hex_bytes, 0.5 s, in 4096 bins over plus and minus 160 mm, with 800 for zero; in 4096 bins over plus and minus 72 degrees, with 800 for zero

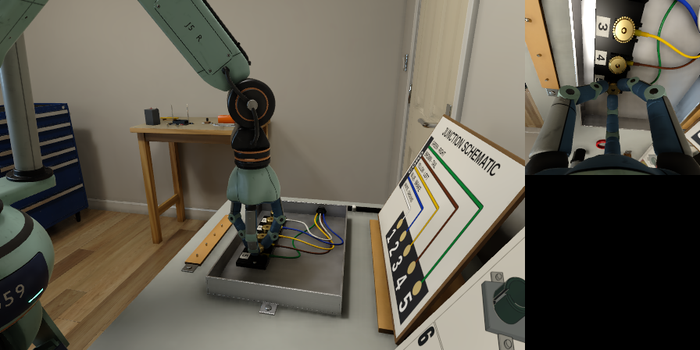R -19 305 533, 1 100 0, 80 -1 -60, 16, tips 0 -16 146, 16 7 146, -13 7 146. Base. Camera 343, -1 31 95, 100 3 0

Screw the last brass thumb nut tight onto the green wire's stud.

8027E88078067FFD3FFEC8007FE8057FE8138067EA809810800800800
